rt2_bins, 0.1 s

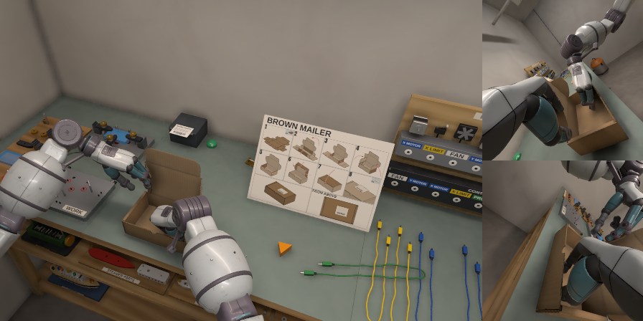R 796 -5 23, 25 -4 -97, 19 98 1, 18, tips 20 32 153, 22 87 154, 9 54 91. L 847 139 135, 17 -35 -92, -15 91 -37, 23, tips 21 -27 153, 22 -89 154, 9 -54 93. Base. Camera 195 -451 1009, 69 26 -68, 38 -92 3

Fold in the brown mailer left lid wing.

0 128 128 128 128 128 128 208 128 128 128 128 128 128 128 128 128 124 135 128 129 133 132 203 128 128 128 129 129 129 128 128 128 128 128 128
